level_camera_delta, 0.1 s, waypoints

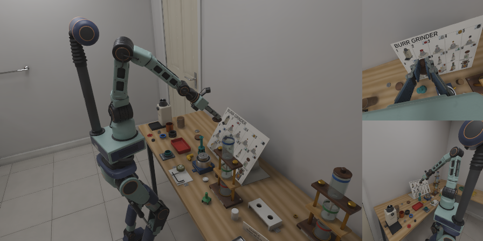R 174 655 1264, 67 71 24, 33 1 -94, 17. Base. Camera 1737, -2 47 88, 100 5 0

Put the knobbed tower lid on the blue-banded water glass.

R503488472500507499491 B500500500
